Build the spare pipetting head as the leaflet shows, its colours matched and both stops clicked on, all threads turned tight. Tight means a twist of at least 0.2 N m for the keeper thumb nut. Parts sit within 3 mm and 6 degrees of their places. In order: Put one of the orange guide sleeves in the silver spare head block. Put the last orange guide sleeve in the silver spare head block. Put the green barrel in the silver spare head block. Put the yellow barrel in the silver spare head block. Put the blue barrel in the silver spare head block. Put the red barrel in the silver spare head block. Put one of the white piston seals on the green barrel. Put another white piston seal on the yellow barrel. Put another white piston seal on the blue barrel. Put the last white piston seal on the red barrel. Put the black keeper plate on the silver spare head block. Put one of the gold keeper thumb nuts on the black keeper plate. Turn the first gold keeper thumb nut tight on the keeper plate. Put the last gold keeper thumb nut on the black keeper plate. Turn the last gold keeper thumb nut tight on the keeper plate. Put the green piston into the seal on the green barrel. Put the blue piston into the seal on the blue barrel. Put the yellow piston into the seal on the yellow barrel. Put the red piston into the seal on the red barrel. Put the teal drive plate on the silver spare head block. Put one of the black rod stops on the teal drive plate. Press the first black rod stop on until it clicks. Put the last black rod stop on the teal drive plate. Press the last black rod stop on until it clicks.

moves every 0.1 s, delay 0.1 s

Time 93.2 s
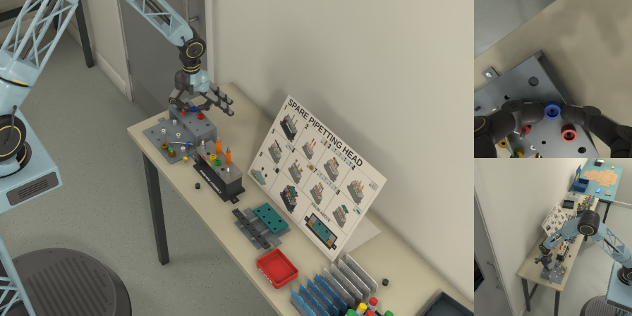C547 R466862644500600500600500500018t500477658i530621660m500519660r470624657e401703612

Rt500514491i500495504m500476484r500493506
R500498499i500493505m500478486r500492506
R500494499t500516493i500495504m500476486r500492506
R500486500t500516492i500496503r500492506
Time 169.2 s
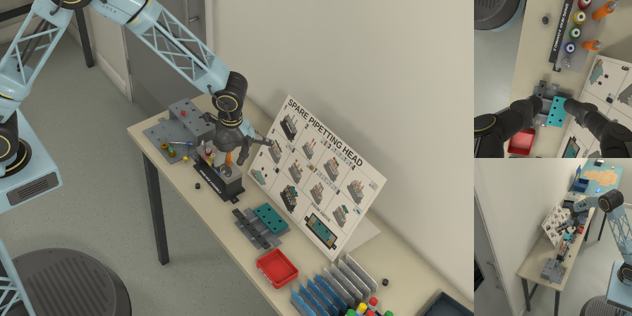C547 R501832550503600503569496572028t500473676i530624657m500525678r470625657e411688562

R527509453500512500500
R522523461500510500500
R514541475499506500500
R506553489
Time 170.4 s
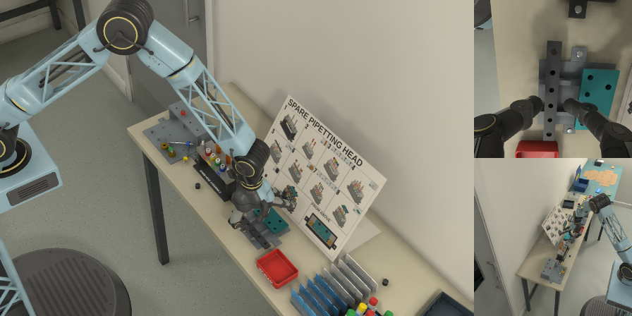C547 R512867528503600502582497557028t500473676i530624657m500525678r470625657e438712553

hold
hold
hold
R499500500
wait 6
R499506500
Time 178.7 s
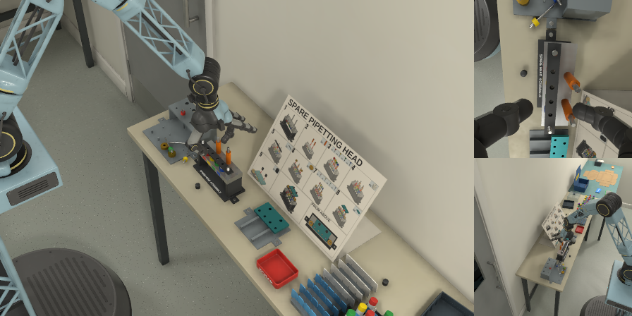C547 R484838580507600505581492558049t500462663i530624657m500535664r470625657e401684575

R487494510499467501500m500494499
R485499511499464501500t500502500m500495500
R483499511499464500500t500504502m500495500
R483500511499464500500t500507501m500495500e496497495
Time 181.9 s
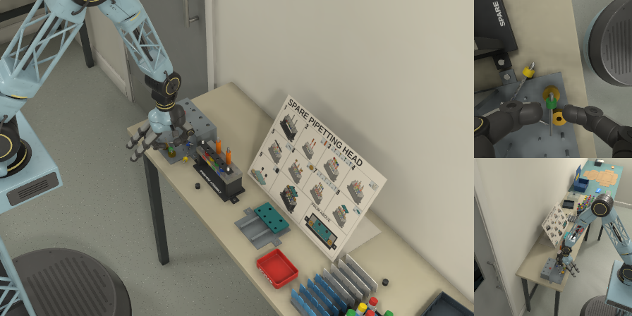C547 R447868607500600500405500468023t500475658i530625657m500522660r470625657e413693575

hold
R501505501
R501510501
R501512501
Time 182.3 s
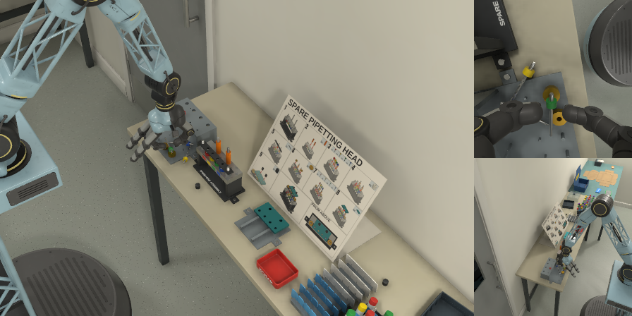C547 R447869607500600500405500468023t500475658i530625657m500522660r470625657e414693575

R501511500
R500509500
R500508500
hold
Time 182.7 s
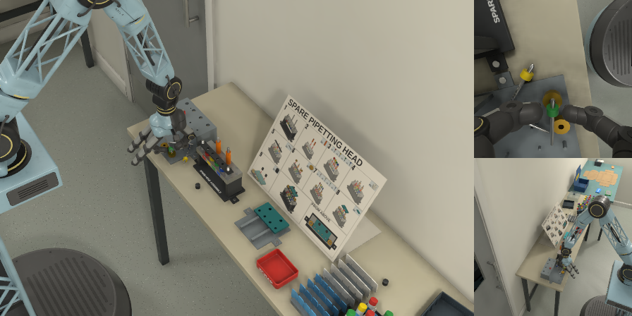C547 R448873607500600500405500469023t500475658i530625657m500522660r470625657e417696578

R500502500
R500500500
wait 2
Rt500504500m500497500
Rt500505500m500495500
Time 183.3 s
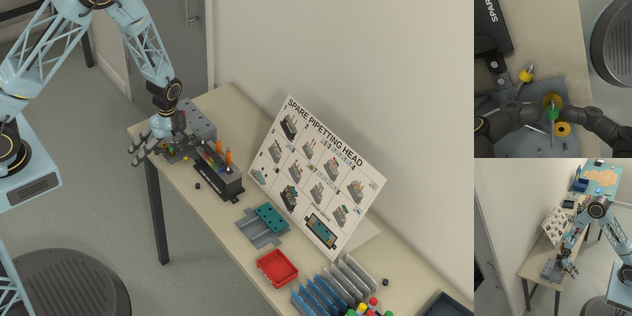C547 R448874607500600500405500469023t500475658i530625657m500522660r470625657e417697579

hold
Rt500501500m500495500
Ri500499501m500498499r500499501
Rt500502498i500495504m500495497r500496504
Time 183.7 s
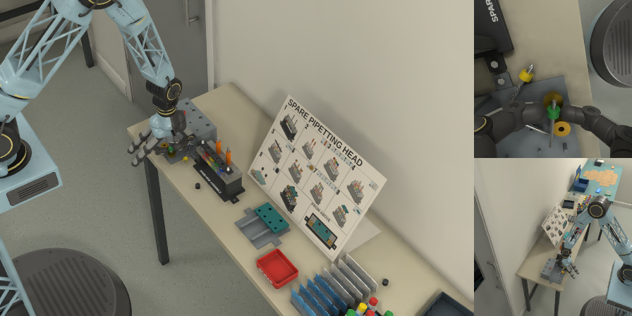C547 R448874607500600500405500469018t500478658i530625657m500519661r470625657e417697578

Rt500504497i500493506m500493495r500493506
Ri500493506m500493496r500492507
Rt500505498i500492506m500492497r500490508
Ri500492506m500492497r500492506
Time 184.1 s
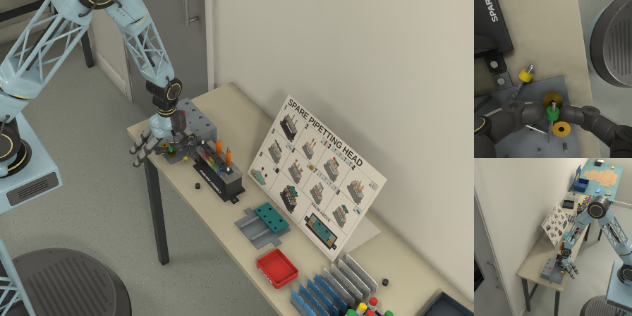C547 R448874607500600500405500469018t500478658i530619662m500518660r470618663e417697579

Ri500492506r500493505
Ri500492505m500492496
Ri500492505r500497502
Ri500492505r500497502
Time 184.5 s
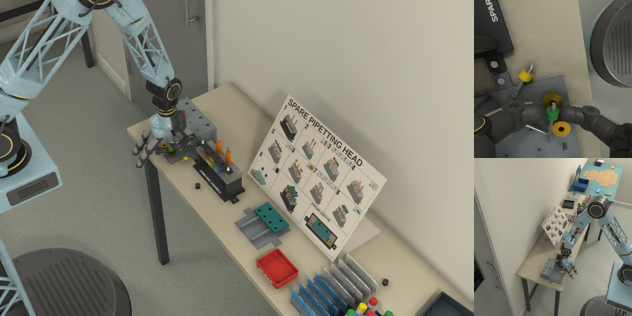C547 R448874607500600500405500469017t500478658i530610669m500519660r470610669e417697578

Ri500492504
hold
hold
R500497500t500507497i500497501m500489495r500501499
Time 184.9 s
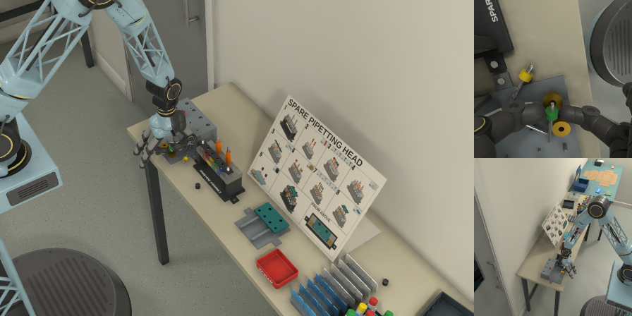C547 R448874607500600500405500469017t500478658i530600674m500519660r470607671e417697579

R500493500t500512494i500501500m500481490r500503498
R500487500t500517490i500501500m500474483r500501499
R500482500i500499501r500498501e489488493
R500475500t500518490i500497501m500473483e484484489
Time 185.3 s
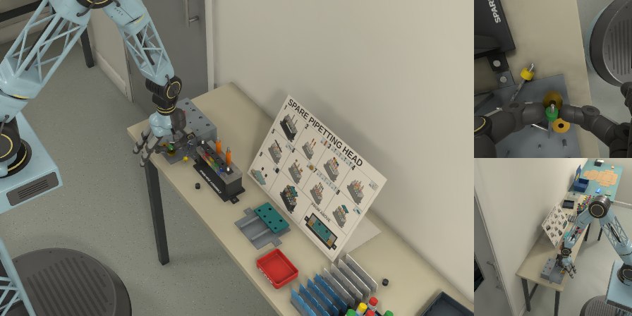C547 R448872608500600500405500468017t500478658i530599674m500518660r470608670e416696577

R500469500r500496502e480481485
R500465499t500519489i500498501r500496502e478480482
R502464501i500498501r500495502e479481483
R513469509r500495502e487489489
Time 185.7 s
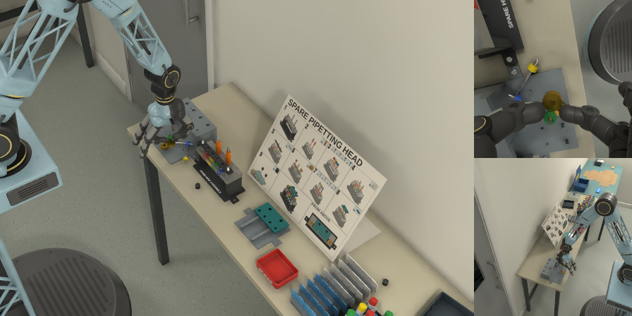C547 R448860607500600500405500469017t500478659i530596676m500518660r470604672e408688572

R526476519500501500500r500495502
R538487527500503500500r500494503
R542496530500503500500
R539510528500503500500
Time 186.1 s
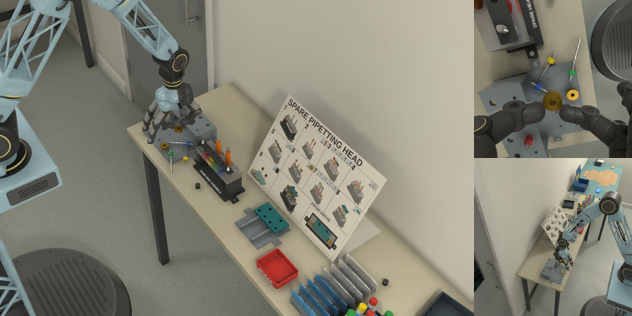C547 R456850613500600500405500470017t500478659i530595676m500518660r470598675e406686570

R533519524
R524521517501502500500
R516516511
R507508504
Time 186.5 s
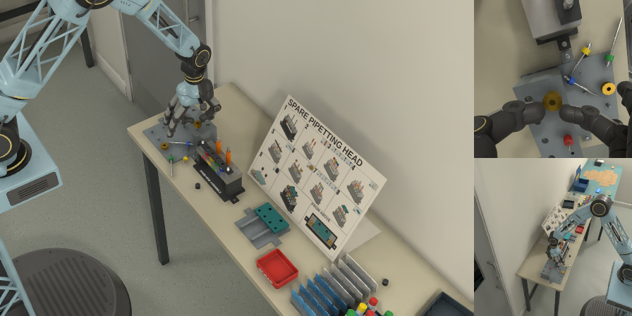C547 R470856623499600500404499473017t500478659i530595676m500518660r470595677e417696576

R502503501500500499500
hold
hold
R500501500
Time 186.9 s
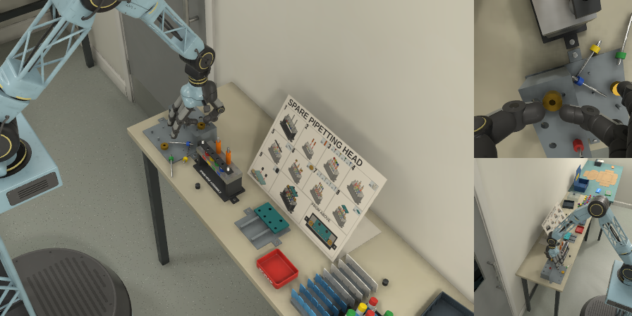C547 R472858624500600500403500474017t500478659i530595676m500518660r470594677e419698577

R500502500
hold
hold
Rt500515491m500479489
Rt500505497m500492497
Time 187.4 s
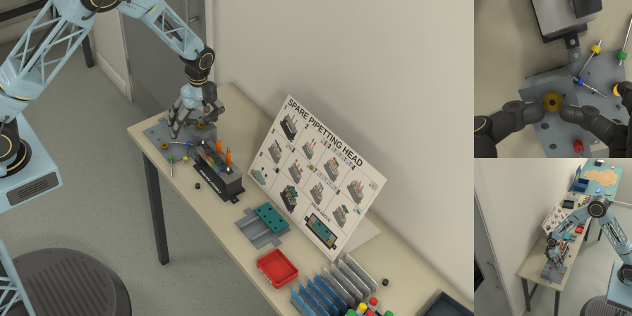C547 R472858624500600500403500474017t500478659i530595676m500518660r470594677e419698577

Rt500499500m500499500
Rm500500499
Rt500498500m500501499
Rt500498500m500502499
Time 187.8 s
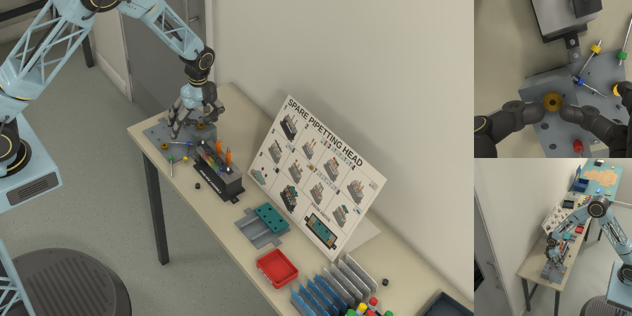C547 R472858624500600500403500474017t500478659i530595676m500518661r470594677e419698577

Rt500496500m500504500
Rt500494500i500510495m500507500r500510495
Rt500495499i500517491r500517491
Rt500497499i500520488r500519489
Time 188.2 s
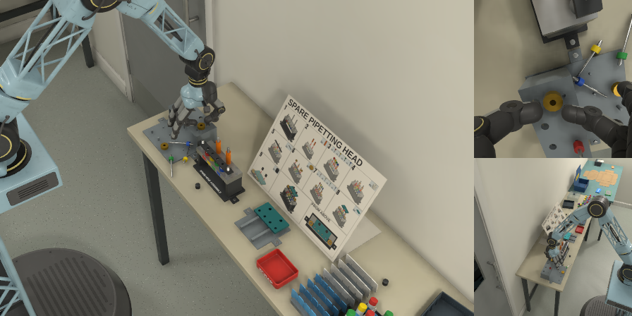C547 R472858624500600500403500474024t500474659i530596676m500522660r470596676e419698577

Rt500499499i500516489r500516489
Ri500513490r500513490
Ri500510492r500511491
Rt500501500
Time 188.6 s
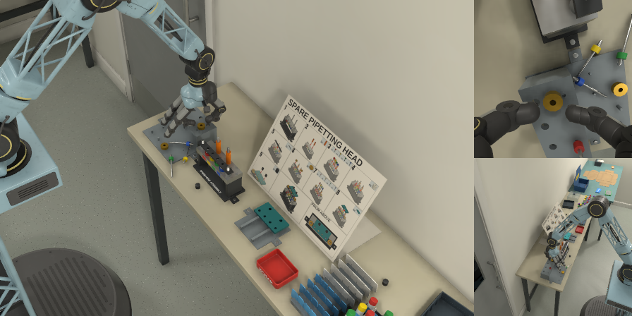C547 R472858624500600500403500474031t500472658i530618663m500526660r470617663e419698577

R500499500
hold
Ri500501499r500501499
hold
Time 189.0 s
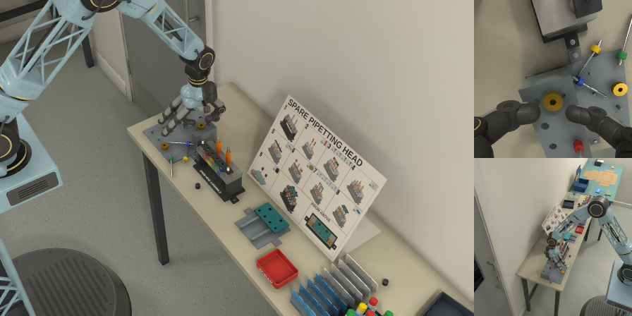C547 R472858624500600500403500474030t500472658i530624658m500526660r470624657e419698577

R500499500
R500498500500501500500
R500496500500504500500
R500492499500509501500
R501490498500514501500
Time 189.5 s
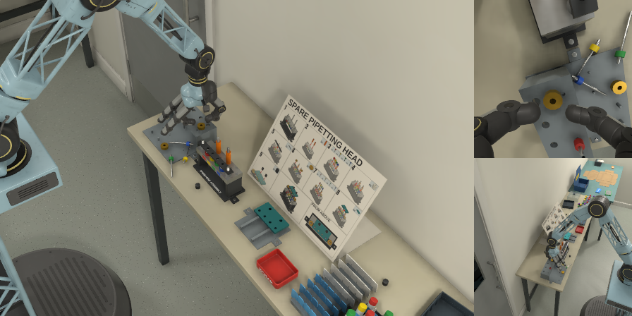C547 R472857624500600500403500477030t500472658i530624657m500526660r470624657e419698577

R501491497500517501500
R500496498500519501500e494497507
R500501498500519502500e496500509
R501505497500518502500
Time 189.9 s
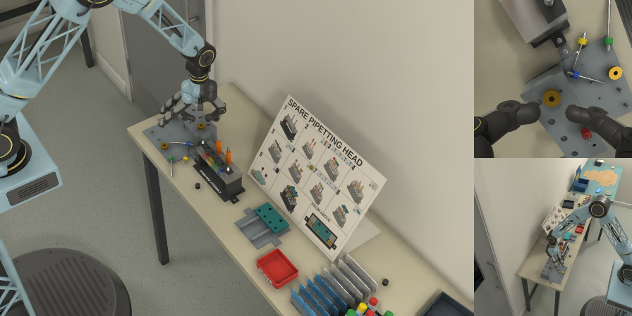C547 R472854623498600500400498501030t500472658i530624657m500526660r470624657e416696578

R501506498500514501500
R500505498500510500500
R499503499500505500500
hold
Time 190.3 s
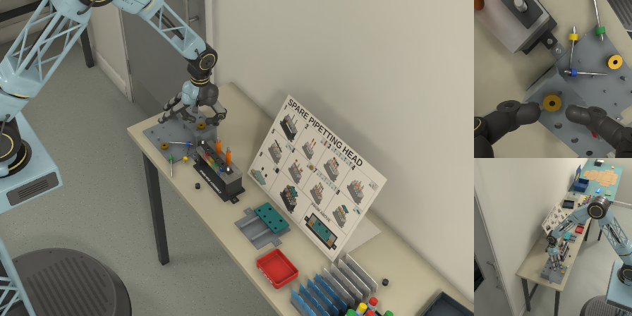C547 R473856622497600501402497520030t500472658i530624657m500526660r470624657e416697580

hold
hold
R500505500
R501510500
R500512500
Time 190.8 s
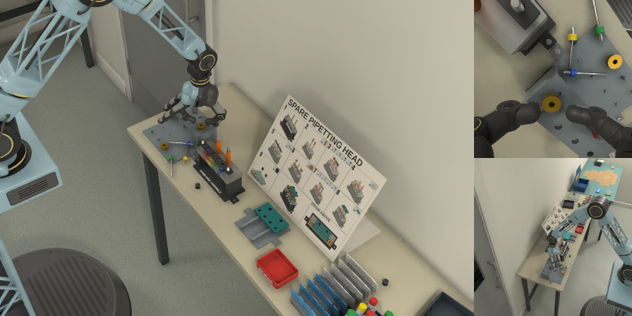C547 R472857622497600501402497520030t500472658i530624657m500526660r470624657e416697580

R500509500
R500505500
hold
hold
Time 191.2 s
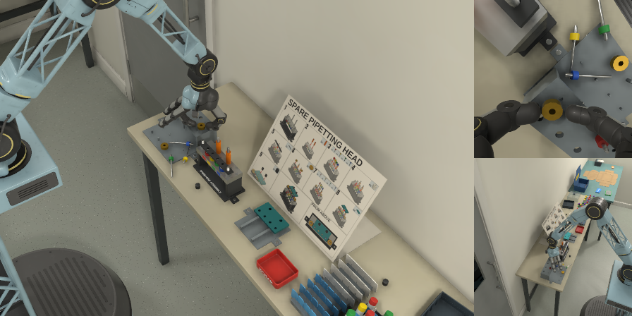C547 R473861622497600501402497520030t500472658i530624657m500526660r470624657e419699581

hold
Rt500501500m500498500
Rt500505500m500495500
hold
Rm500495500
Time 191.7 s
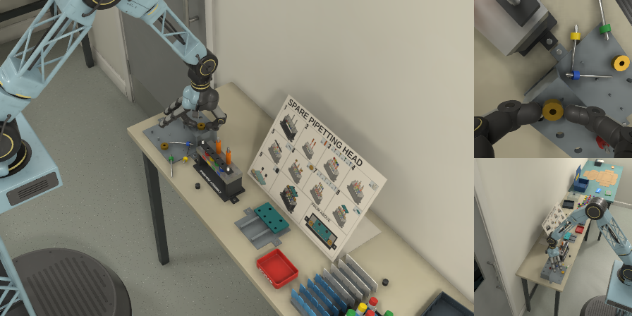C547 R473861622497600501402497520026t500474658i530624657m500523660r470624657e419699581

Rt500499500m500498499
Rt500500499i500497503m500495498r500497503
Rt500503498i500493506m500492496r500493506
Rt500504497m500492496r500493506
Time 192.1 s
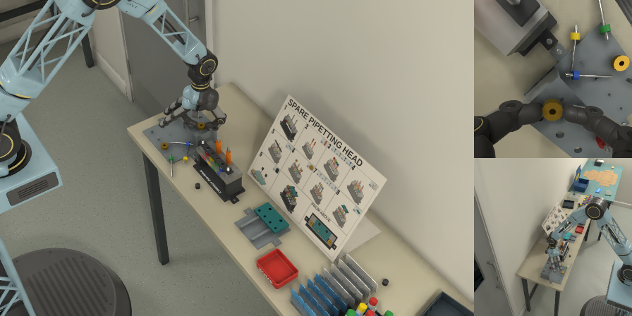C547 R473861622497600501402497520024t500475658i530624658m500522660r470623658e419699581

Rt500506498i500492506m500492497r500492506
R499496500t500506498i500492506r500492506
R500490500i500492506r500492506
R500480498500501500500i500492505m500492497r500492505
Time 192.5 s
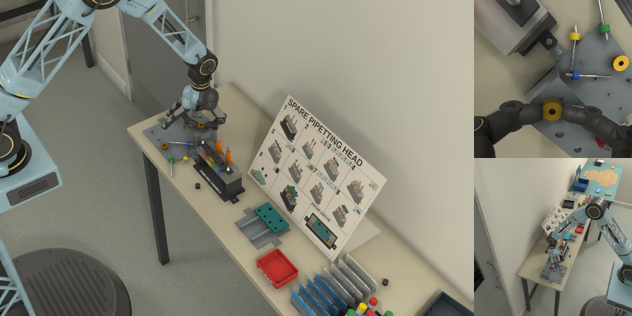C547 R473860622497600501402497520022t500476658i530614666m500521660r470614666e418699581

R501470496500502500500i500492505r500492505
R501457492500504500500i500492505r500492505
R502451488500507500500i500492505r500492505
R502458482500511500500i500493504r500492504
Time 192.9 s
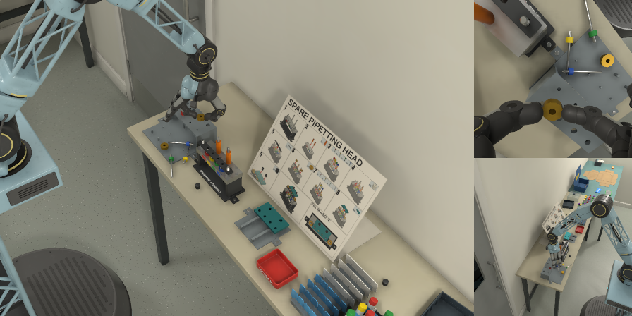C547 R473847620497600501403497524022t500476658i530605672m500521660r470605672e413693577

R502473479499515500500
R503486478499518500500
R503493479499519500500i500498501r500496502
R503497478499520499500
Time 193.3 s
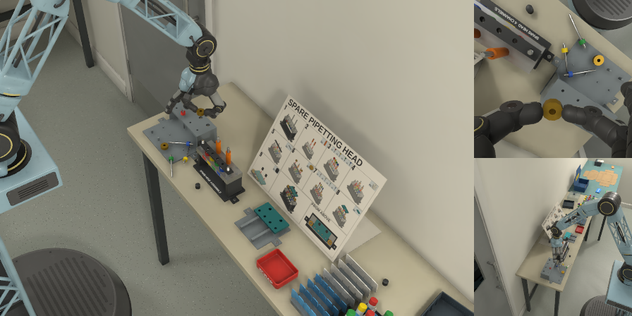C547 R474837612498600501410498544022t500476658i530599675m500521660r470598675e404686572

R503500477499520499500
R503503478499520499500
R503506478500520500500
R503513478500518500500
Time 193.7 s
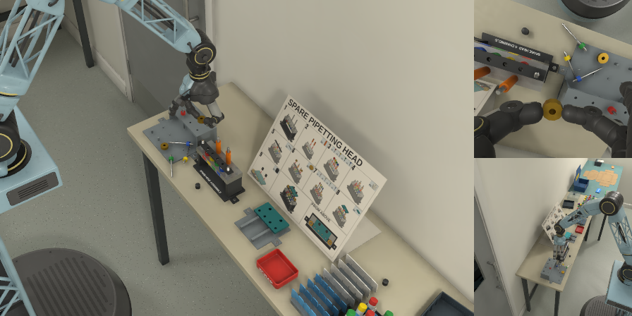C547 R475837603500600501426499567022t500476658i530598675m500521660r470595677e402684571

R503518477499516499500
R502521481499512499500
R501519488499507500500e509507506
R501512494500503500500e506505505
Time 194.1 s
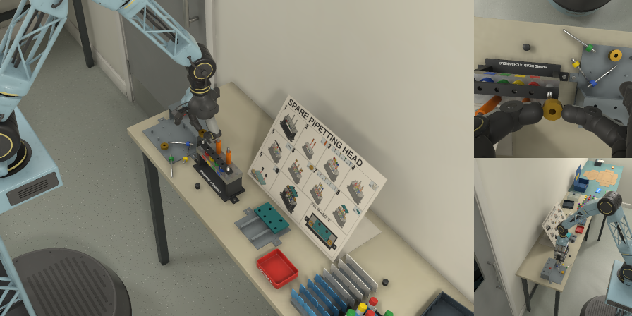C547 R475844595500600500441500581022t500476658i530598675m500521660r470594677e405686571

hold
hold
hold
hold
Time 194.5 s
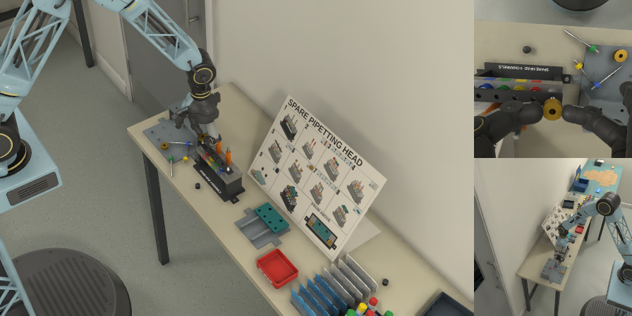C547 R476846594500600500442500582022t500476658i530598675m500521660r470594677e406687572

R500502500499500499500
R499505500
R499507501499500499500
R500507500
R500504500
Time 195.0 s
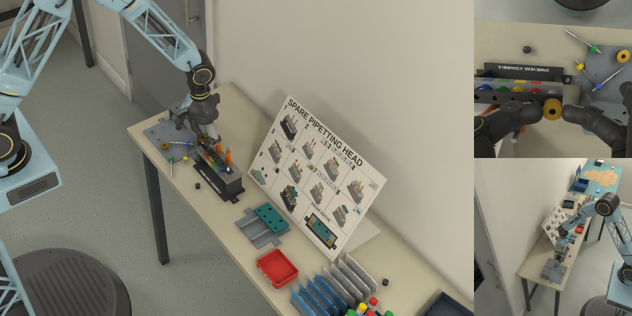C547 R476848595501600499442501582022t500476658i530598675m500521660r470594677e407688573

hold
hold
R499501499501503501500
R499500499501509502500
R499501499501526501500
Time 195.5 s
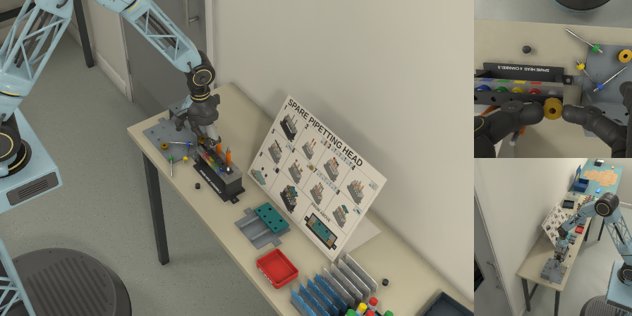C547 R476849595501600499443502582021t500477657i530598675m500521660r470594677e407688574

R499501499501543501500
R499501500501553500500
R500501500500556500500
R500501500500556500500
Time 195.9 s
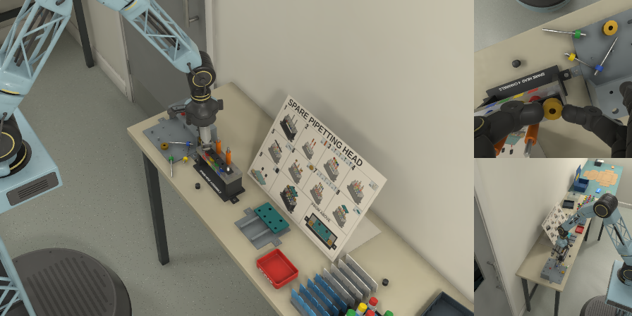C547 R476849594500600500489500599021t500477657i530598675m500521660r470594677e406689578

R500501500500556500500e491505526
R500501500501555500500
R500501501500555500500
R500501501500542500500
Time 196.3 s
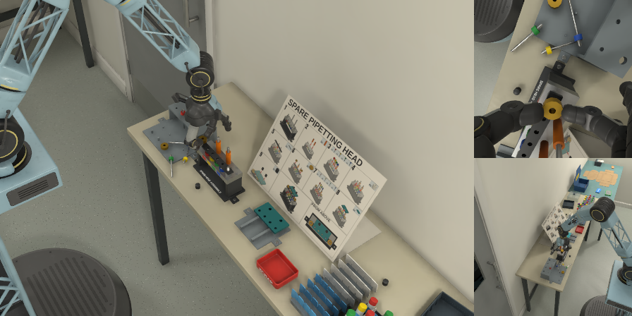C547 R476849594500600500561500579021t500477657i530598675m500521660r470594677e403690588

R500501501500522500500
hold
hold
Ri500499500m500492496
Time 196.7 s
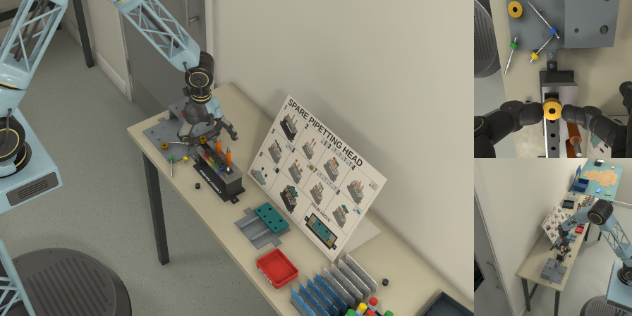C547 R476849594500600500586500550021t500476657i530598675m500520660r470594677e401691592

Rt500502499m500496498
Rt500499500i500501500m500499500
Ri500501500m500501500
Rt500499500
Rt500499500m500501500
Rt500499500m500502500
Rt500499500
Rt500499500
R500497500
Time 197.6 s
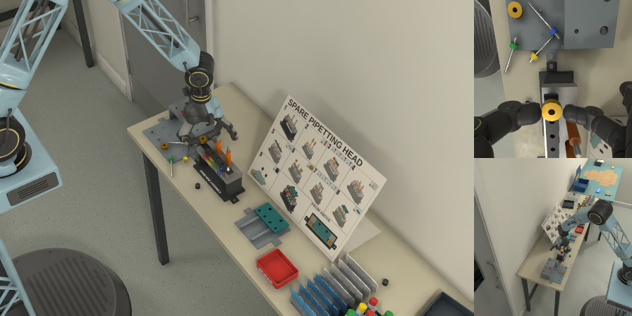C547 R476849594500600500586500551026t500474657i530598675m500523660r470594677e401691592

R500493500
R500490499
R500489499t500500501i500509495m500501500r500510495
R500492499t500501501i500514491r500517491
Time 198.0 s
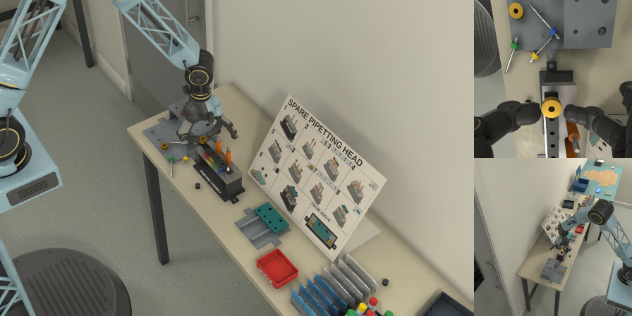C547 R476847594500600500586500551027t500473657i530598675m500523660r470594677e400690592

Ri500515491r500523486
Ri500514490r500519487
Ri500513490
Ri500506495r500508493
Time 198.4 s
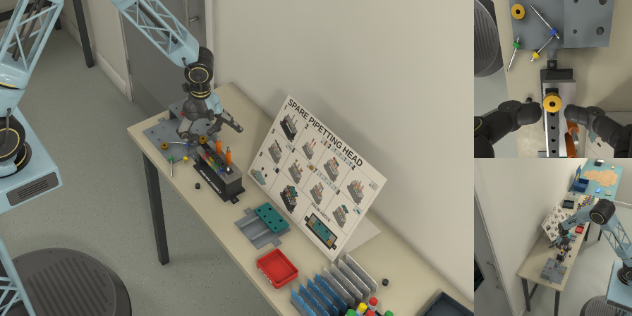C547 R476845594500600500586500551027t500474658i530615665m500524661r470616664e399689591

R499499500t500502500i500509492m500497499r500505495
R493500500500499500500t500505500m500494499
R485500500500497500500e491495501
R478500500500496500500m500495500
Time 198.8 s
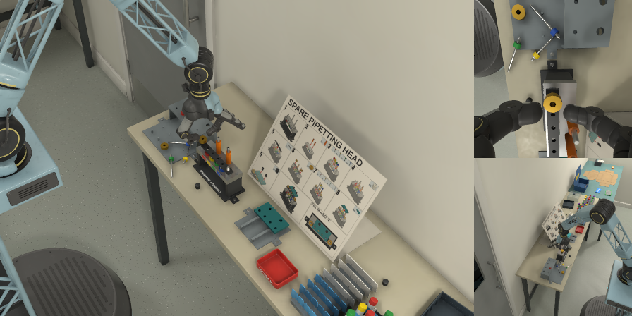C547 R475845594500600500586500551023t500476658i530620661m500522660r470623658e398689591

R476501499500496500500t500503500m500496500
R476504498500496500500t500503500m500496500
R480509499500496500500t500503500m500495500
R487514500t500504500m500495500
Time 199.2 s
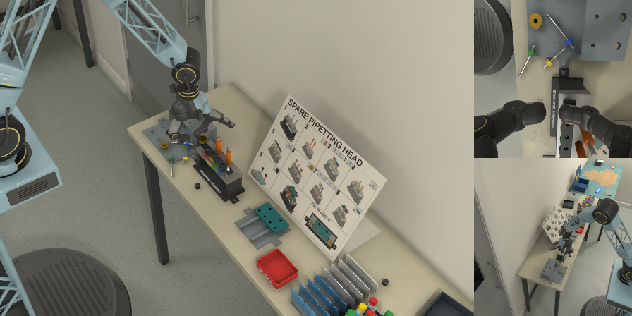C547 R466845594500600500583500556014t500480658i530621660m500516660r470624657e394686590

R497515500t500504500m500496500
R511509500t500504500m500495500
R522503504t500504500m500495501
R531500513t500504499m500495500
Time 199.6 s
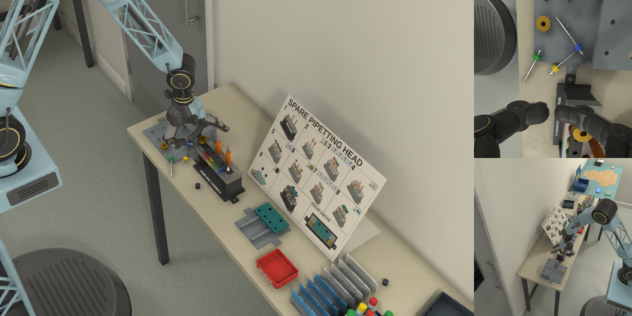C547 R464850594500600500582500557005t500483658i530621660m500511660r470624657e396687591

R535500520t500505500
R538500524
R532500523t500500499
R518500515t500508495i500502498m500490494r500498502
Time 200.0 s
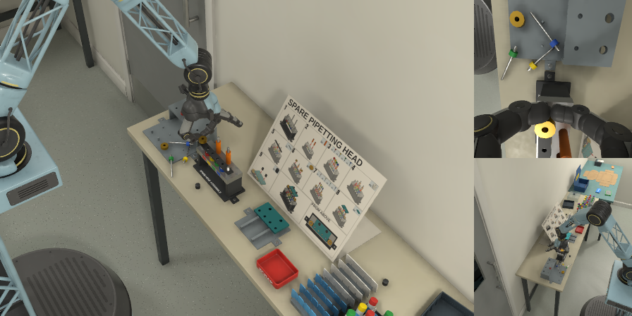C547 R476850601500600500582500557000t500485660i530621660m500507660r470624657e402693596

R497500504t500514491i500498501m500481487r500495504
R476500489t500517489i500494505m500476482r500493506e489490494
R464500477i500493505m500477483r500492506
R461500469t500515490i500494504r500492506
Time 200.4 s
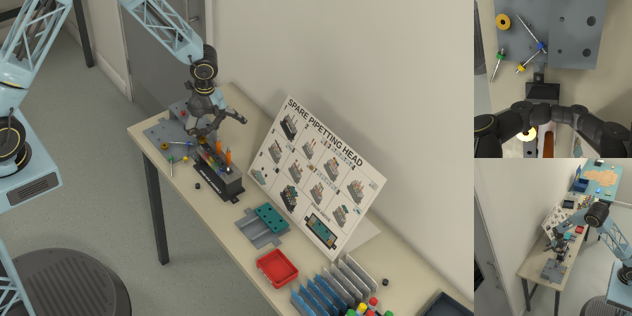C547 R477850604500600500582500557000t500488657i530616664m500505658r470620660e401694597

R468499470i500495503r500492506
R490499483t500511492i500492505m500483488r500492505
R513500499t500507495i500492505m500488492r500492505
R530501514499500501500t500503497i500492505m500494496r500492505
